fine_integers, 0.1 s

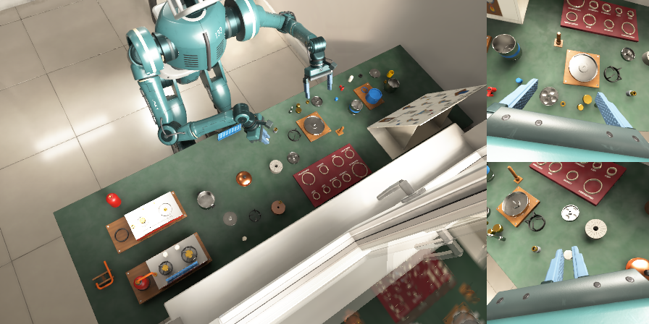R 489 95 99, 37 46 -81, 78 -63 0, 17. L 407 429 124, 57 -5 -82, -8 -100 0, 110. Base. Camera 915 -411 1299, -29 28 -92, 52 85 9
48909,9464,9857,-24897,-11845,-8154,1673,40694,42940,12437,29685,-1189,9293,11000,0,0,0

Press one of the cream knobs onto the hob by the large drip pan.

49074,4010,11182,-25767,-10548,-8299,20,40685,42937,12429,29692,-1184,9288,11000,-13,-16,0
